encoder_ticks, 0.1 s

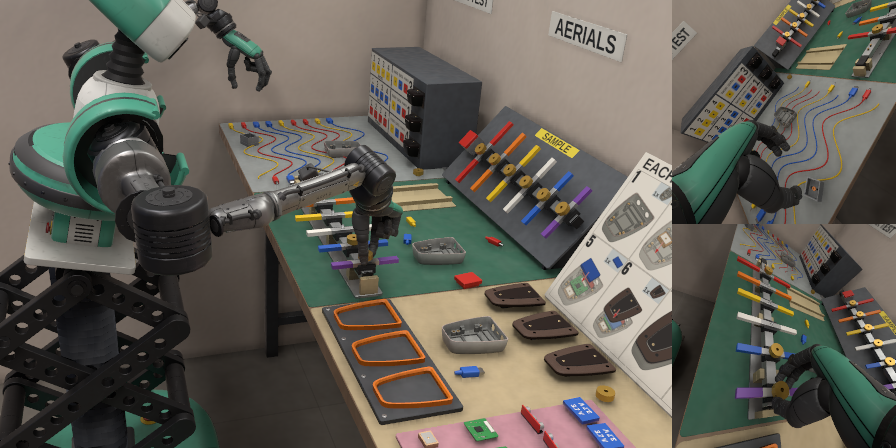R joints 126 87 -110 114 114 -62 -39, 463 -291 73, -1 0 -100, 49 87 -1, 17, tips 14 32 124, 24 65 125, 6 63 124, -10 42 57, -22 41 51. L joints 119 108 -82 105 108 -81 -27, 398 500 173, 0 1 -100, -90 43 0, 50, tips 15 -14 125, 24 -79 125, 7 -80 125, -10 -40 66, -21 -39 59. Torso joints 161. Base. Camera 64 -1384 670, 27 86 -42, 96 -28 4
3483,3035,795,3344,3349,1342,1608,17,14,32,124,24,65,125,6,63,124,-10,42,57,-22,41,51,3404,3282,1118,3240,3278,1128,1740,50,15,-14,125,24,-79,125,7,-80,125,-10,-40,66,-21,-39,59,161,0,0,2048

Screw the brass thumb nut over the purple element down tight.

3472,3096,820,3468,3107,1400,2025,2,17,49,118,23,56,123,6,57,122,-11,42,57,-21,41,51,3404,3281,1118,3240,3278,1129,1740,50,15,-14,125,24,-79,125,7,-80,125,-10,-40,66,-21,-39,60,161,0,0,2048
